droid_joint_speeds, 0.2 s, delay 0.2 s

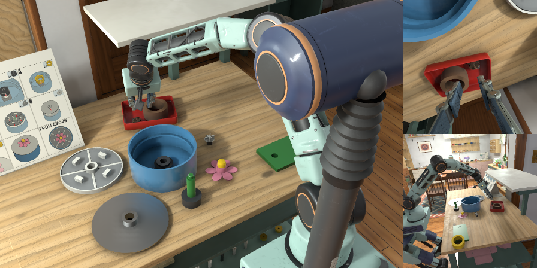R joints 13 42 44 86 -64 50 72, 698 107 99, 49 -15 -86, 29 96 0, 36. Torso joints 221. Camera -370 543 932, 65 -40 -64, -53 -85 -1

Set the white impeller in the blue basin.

[0.80, -0.17, 0.55, 0.27, 0.62, 0.14, -0.90, 0.74, 0.001]
